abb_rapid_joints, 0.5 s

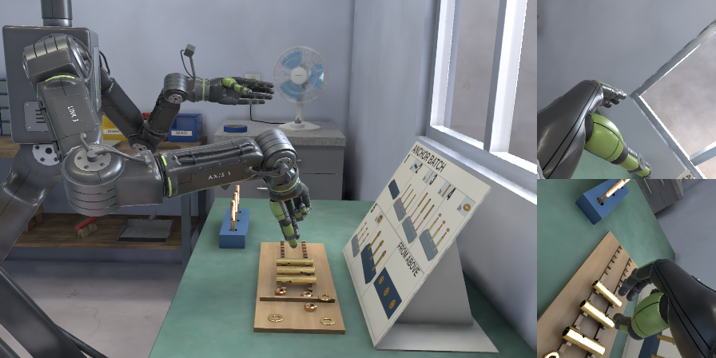R joints 20 56 -15 91 89 -70 -76, 478 -354 91, 28 -5 -96, 23 97 2, 26, tips 15 26 124, 24 67 125, 6 67 125, -10 40 66, -21 39 60. L joints 34 29 -44 135 -18 -75 135, 505 73 355, 73 -67 -10, -68 -73 -5, 96, tips 15 12 123, 21 -106 124, 4 -106 125, -13 -107 122, -28 -104 102. Torso joints 439. Base. Camera 186 -1312 441, 24 94 -23, 97 -24 2
T_ROB_R: MoveAbsJ [20.0,55.9,-15.2,90.9,88.6,-69.9,-76.5], vmax, fine, tool0;
T_ROB_R: g_MoveTo 26.1;
T_ROB_R: Set_thumb [14.8,26.0,124.1];
T_ROB_R: Set_index [23.6,66.8,124.9];
T_ROB_R: Set_middle [5.9,67.4,125.4];
T_ROB_R: Set_ring [-9.6,40.1,66.3];
T_ROB_R: Set_little [-21.3,39.1,59.6];
T_ROB_L: MoveAbsJ [33.7,28.6,-44.1,134.9,-17.7,-75.1,134.8], vmax, fine, tool0;
T_ROB_L: g_MoveTo 96.0;
T_ROB_L: Set_thumb [15.0,12.0,123.1];
T_ROB_L: Set_index [21.1,-105.6,124.2];
T_ROB_L: Set_middle [4.0,-106.2,125.3];
T_ROB_L: Set_ring [-12.6,-106.9,121.5];
T_ROB_L: Set_little [-28.1,-104.4,102.2];
Set_torso [438.6];
Set_base [0.0,0.0,0.0];

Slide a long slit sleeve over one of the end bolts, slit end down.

T_ROB_R: MoveAbsJ [27.5,52.5,-19.4,79.7,89.1,-77.0,-77.4], vmax, fine, tool0;
T_ROB_R: g_MoveTo 26.7;
T_ROB_R: Set_thumb [14.6,26.1,124.2];
T_ROB_R: Set_index [23.5,66.7,124.9];
T_ROB_R: Set_middle [6.0,67.3,125.4];
T_ROB_R: Set_ring [-9.6,40.1,66.5];
T_ROB_R: Set_little [-20.7,39.5,58.9];
T_ROB_L: MoveAbsJ [33.6,28.6,-44.1,135.0,-17.7,-75.1,134.8], vmax, fine, tool0;
Set_base [0.1,0.0,0.0];
